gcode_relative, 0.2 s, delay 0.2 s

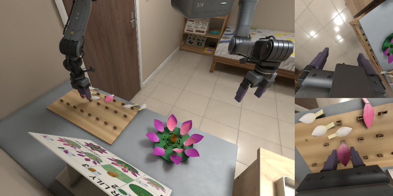R 139 -740 871, 0 -1 -100, 70 71 -1, 41. L 501 -3 991, 0 0 -100, 0 -100 0, 94. Base. Camera 847 -549 1421, -72 18 -67, 26 97 -2

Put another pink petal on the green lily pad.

T1 G91 G1 X18.3 Y17.2 Z20.5 A0.1 B0.3 C13.9 S39.6
